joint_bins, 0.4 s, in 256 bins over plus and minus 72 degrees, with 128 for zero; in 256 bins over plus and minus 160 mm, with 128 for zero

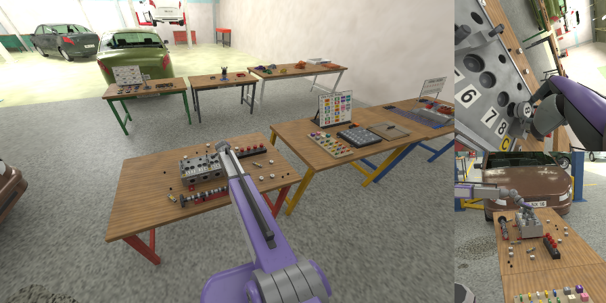R joints -1 84 171 -27 -46 0, 816 -51 160, 4 -45 -89, 100 9 0, 7, tips 15 27 122, 15 66 123, 7 33 70, -7 29 64, -17 31 57. Torso joints 697. Base. Camera 38 151 905, 72 -18 -67, -25 -97 0

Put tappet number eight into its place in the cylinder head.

128 124 131 126 131 131 0 127 126 130 128 130 129 128 128 128 128 128 128 128 128 128 128 128 128 128
